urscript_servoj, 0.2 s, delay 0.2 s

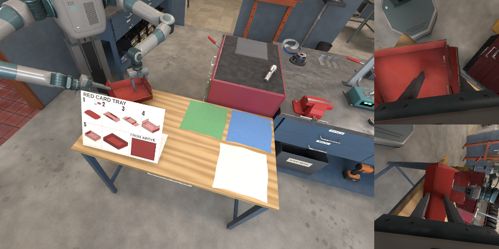R joints 79 60 -112 117 -69 17 -139, 518 -144 877, 18 78 -60, 13 58 80, 47. L joints 78 25 -100 103 75 -79 67, 551 78 815, 1 1 -100, 23 97 2, 80. Torso joints 726. Base. Camera 1441 -411 1650, -41 48 -78, 69 72 8
servoj([1.3837, 1.0538, -1.9557, 2.0477, -1.2030, 0.2970, -2.4320]) # right
rq_move(162) # right
servoj([1.3615, 0.4411, -1.7437, 1.8034, 1.3106, -1.3756, 1.1727]) # left
rq_move(95) # left
set_torso([0.726])
set_base([0.000, 0.000, 0.0000])

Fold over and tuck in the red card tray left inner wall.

servoj([1.3743, 1.0589, -1.9431, 2.0534, -1.1934, 0.2897, -2.4399]) # right
rq_move(152) # right
servoj([1.3590, 0.4313, -1.7537, 1.7955, 1.3018, -1.3835, 1.1784]) # left
rq_move(96) # left
set_base([0.000, 0.000, -0.0003])
